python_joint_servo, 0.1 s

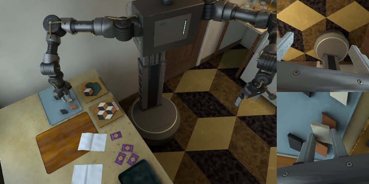R joints 84 119 -121 99 -53 -3 29, 73 -694 55, 0 0 -100, -62 78 0, 29. L joints 104 31 -115 90 -73 12 148, 571 272 206, 0 0 -100, 0 -100 0, 110. Torso joints 894. Base. Camera 947 -482 1108, -57 19 -80, 34 94 -2
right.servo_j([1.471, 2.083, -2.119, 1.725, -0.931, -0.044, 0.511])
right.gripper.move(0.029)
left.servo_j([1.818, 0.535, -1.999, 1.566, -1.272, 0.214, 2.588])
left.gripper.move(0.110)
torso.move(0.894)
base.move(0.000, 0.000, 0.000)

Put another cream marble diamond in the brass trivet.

right.servo_j([1.416, 2.134, -2.093, 1.945, -0.925, -0.137, 0.484])
right.gripper.move(0.018)
left.servo_j([1.831, 0.535, -2.002, 1.568, -1.275, 0.224, 2.590])
torso.move(0.888)
